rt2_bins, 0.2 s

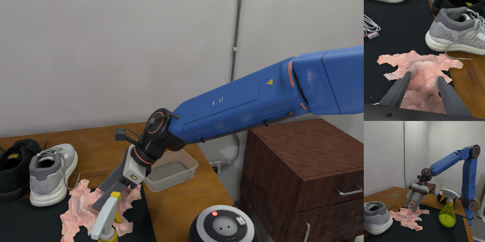R 820 -529 36, 66 -14 -74, -23 -97 -1, 64. Camera 772 84 562, -25 -86 -45, -96 27 1

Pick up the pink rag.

0 128 128 128 128 128 128 127
